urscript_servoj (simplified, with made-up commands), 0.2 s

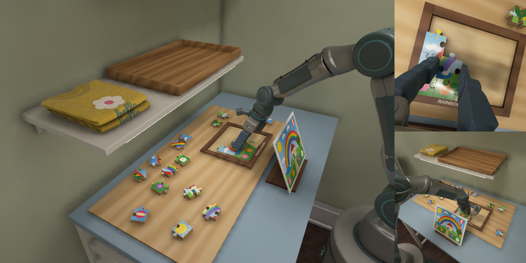R joints 7 21 111 16 27 148, 606 -39 51, 36 8 -93, 21 -98 0, 44. Torso joints 18. Base. Camera 80 747 694, 60 -59 -54, -71 -71 -1
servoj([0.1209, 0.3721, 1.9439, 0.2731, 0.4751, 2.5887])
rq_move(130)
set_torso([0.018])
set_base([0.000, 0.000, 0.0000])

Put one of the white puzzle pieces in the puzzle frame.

servoj([0.1184, 0.3793, 1.9498, 0.2734, 0.4608, 2.5879])
rq_move(157)
set_base([0.000, 0.000, 0.0001])
